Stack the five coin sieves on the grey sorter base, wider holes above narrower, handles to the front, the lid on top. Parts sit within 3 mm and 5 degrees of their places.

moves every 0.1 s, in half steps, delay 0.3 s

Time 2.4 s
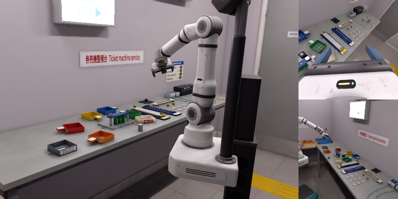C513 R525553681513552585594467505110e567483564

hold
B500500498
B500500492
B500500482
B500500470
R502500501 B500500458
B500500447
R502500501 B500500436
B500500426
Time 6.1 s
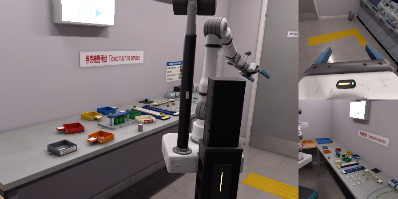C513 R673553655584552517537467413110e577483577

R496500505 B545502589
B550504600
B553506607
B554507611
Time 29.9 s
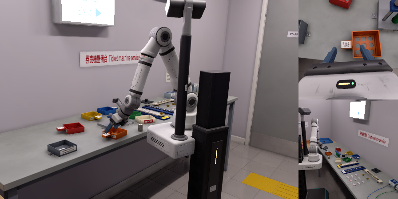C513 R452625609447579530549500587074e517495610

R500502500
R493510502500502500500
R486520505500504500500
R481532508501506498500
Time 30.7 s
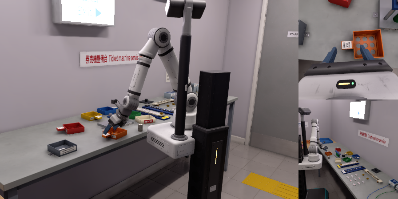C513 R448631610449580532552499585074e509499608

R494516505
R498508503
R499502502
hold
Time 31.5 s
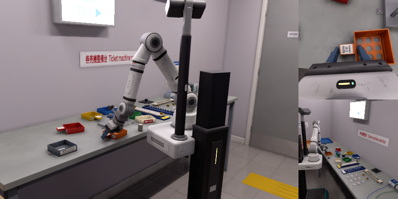C513 R445637612449580532553499585055e503503606

hold
hold
R500482500
R498462499
R493446492500492500500
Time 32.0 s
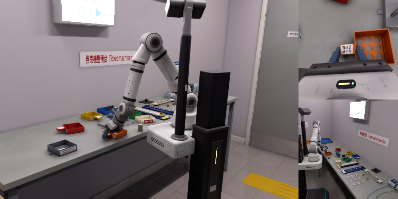C513 R445637612449580532553499585048e503503606

R482440484500480497500
R461438466500462497500
R444442445500448497500
R436452432500440497500
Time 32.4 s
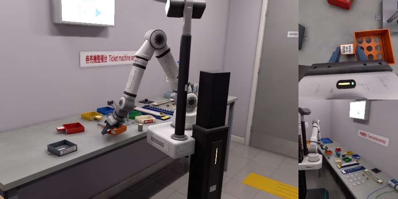C513 R443626609447580527544499590048e511497610

R435464426500440497500
R440476427498440499500
R444486428498438499500
R450496430498438499500
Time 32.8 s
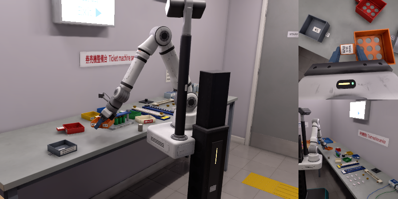C513 R430617595442582503504498600048e515495614

R458506433498440499500
R469514442500448500500
R476516452499456502500
R480518457498458503500
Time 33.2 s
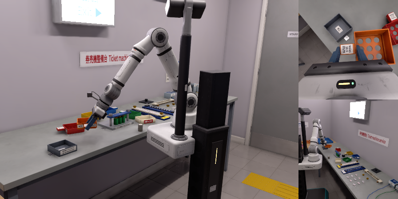C513 R420617580448582478461499592048e509498614

R484526455498456503500
R486532455498454503500
R492528464498462503500
R495518476498474503500
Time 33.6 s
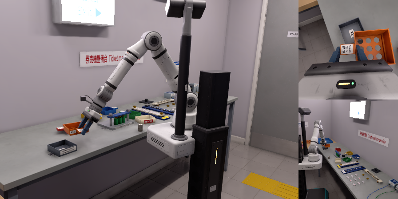C513 R417621571456581462434500575048e501503613

R498508489499486502500
hold
hold
hold
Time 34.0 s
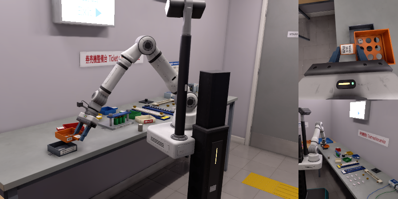C513 R416625566462580454422499563048e495508612

R494498488
R488500473
R481504458
R478506453499500502500
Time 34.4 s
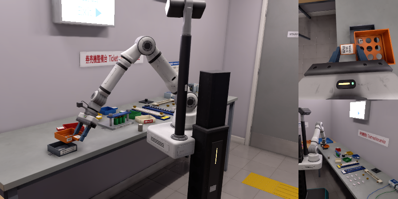C513 R415625565462580454423500563048e494508611

R482508461
R486510475
R492512487
R496514495
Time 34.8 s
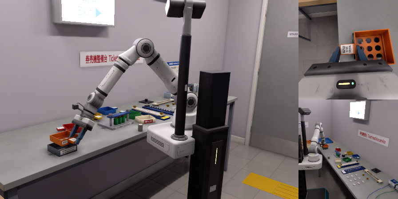C513 R411627556462580453422500563048e492512607

R498512499
R500510500
R502506501
hold
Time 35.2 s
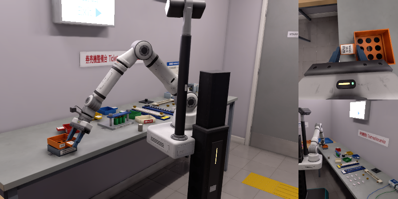C513 R410629555461580453422499563048e490514605

hold
R502502501501500498518
hold
hold
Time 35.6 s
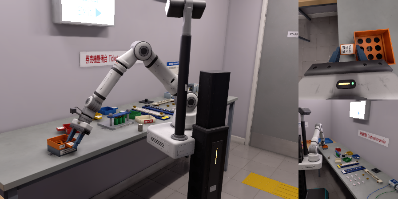C513 R410630555461580453422499563048e490514605

hold
hold
hold
hold
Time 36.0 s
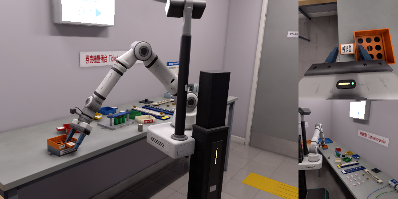C513 R410630555462580454422500563066e490514605

hold
R504482505
R507464510
R511442526497496500500
R513432542496492502500
R512436571498490503500
R508450593499490502462
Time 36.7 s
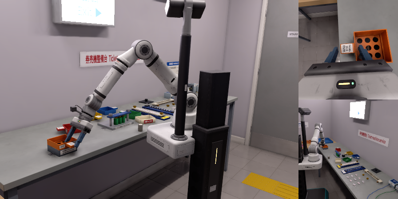C513 R412623557462580453422500562066e493510608

R504468608500492500500
R501480613500492500500
R501490616501494498500
R501494616
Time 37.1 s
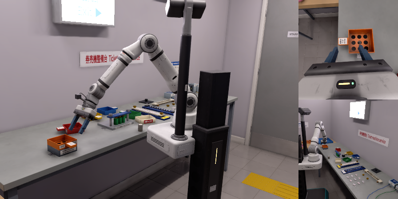C513 R413613575464578449418500557061e499503619

R501498616
R503500617
R503502617500500497500
R504504615
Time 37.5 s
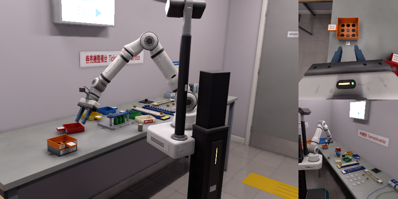C513 R413611599466579448416500555028e500501631

R507504615
R508504616500502500500
R508504616
R509506614499502502500
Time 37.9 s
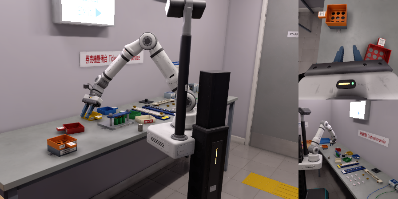C513 R413612624467579448416501555028e499503642

R514506615499502502500
R514506615500504500500
R517506615500504500500
R518508613499504502500
